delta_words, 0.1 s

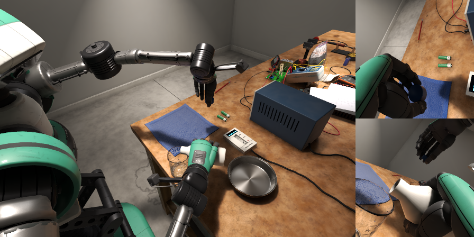R 35 498 411, 19 77 61, 21 -64 74, 11, tips 15 25 122, 21 55 123, 5 46 122, -12 52 120, -28 67 109. L 80 400 567, 0 100 1, -19 1 -98, 23, tips 15 -24 124, 21 -63 125, 4 -61 125, -12 -55 122, -27 -58 109. Camera 594, -6 64 76, 100 9 0

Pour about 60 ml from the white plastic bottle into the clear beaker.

R right 0 tipaway 0 close 11t504539486i498478490m500494497r500498499l500497500 L right 0 close 15t502484496i499511496m500504498r500500500l500500500
